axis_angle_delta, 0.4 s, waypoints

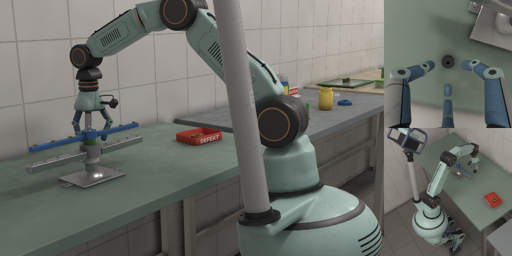R 537 147 73, 1 0 -100, 24 97 1, 58, tips 0 -37 147, 32 18 147, -32 18 146. Base. Camera -616 960 415, 65 -72 -22, -74 -67 -2

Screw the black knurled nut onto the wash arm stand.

position: 0.0 0.1 -5.6; rotation: -0.10 -0.01 0.99 4.7; gripper: 5.8; thumb: 0.0 -0.1 0.0; index: 0.0 0.0 0.0; middle: 0.0 0.0 0.0
base: 0.0 0.0 0.0
